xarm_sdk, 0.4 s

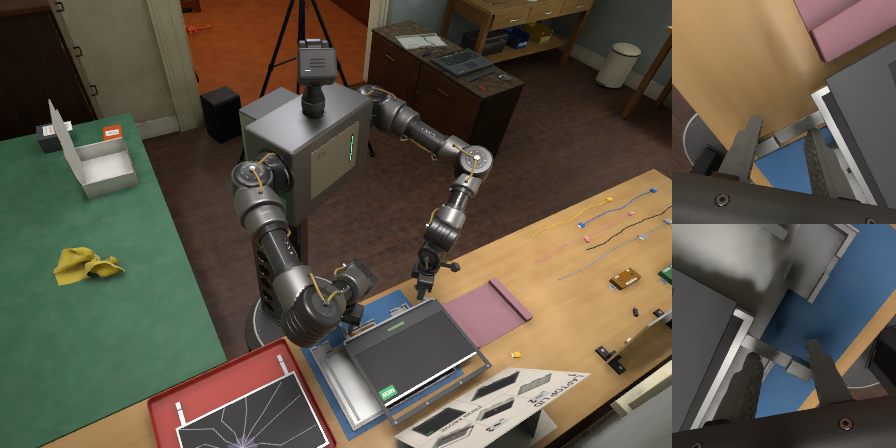R 360 -220 45, 3 -1 -100, -94 -34 -3, 40. L 476 57 46, 2 0 -100, 41 -91 1, 39. Base. Camera 711 -778 1210, -40 56 -73, 78 62 4
right.set_servo_cartesian([360.1, -220.4, 45.1, -178.4, -1.1, -69.9])
right.set_gripper_position(309)
left.set_servo_cartesian([476.4, 57.2, 45.5, 179.5, -0.7, 24.4])
left.set_gripper_position(302)
base.move(0.0, 0.0, 0.0)

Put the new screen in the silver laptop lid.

right.set_servo_cartesian([330.8, -288.9, 40.5, -178.1, -1.5, -76.2])
right.set_gripper_position(241)
left.set_servo_cartesian([449.1, -10.9, 41.8, 178.1, -1.5, 29.2])
left.set_gripper_position(232)
